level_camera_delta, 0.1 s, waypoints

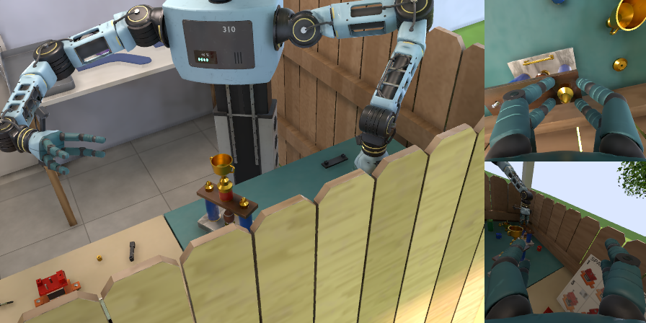R -421 647 875, 93 7 -37, -32 -35 -88, 112, tips 19 -66 131, 19 66 131, -19 66 131, -19 -66 131. L 272 878 949, 0 100 0, 98 0 22, 30, tips 19 23 131, 19 -23 131, -19 -23 131, -19 23 131. Base. Camera 1035, -5 62 78, 100 8 0

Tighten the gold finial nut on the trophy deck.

R500500500500500500500 L500500500500435500501t500500501i500500500m500500500r500500500 B500500500
